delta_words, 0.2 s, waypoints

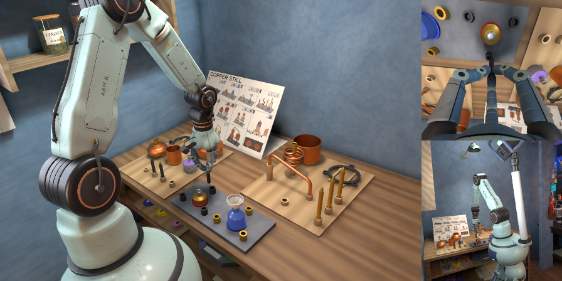R -57 571 835, -1 100 1, -35 -1 94, 7, tips 0 -10 146, 9 5 146, -11 6 146. Base. Camera 1472, -4 49 87, 100 8 0

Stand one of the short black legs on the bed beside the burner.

R right 8 down 9 near 2 tipaway 0 close 7t500510495i487493492m512493493 B500500500
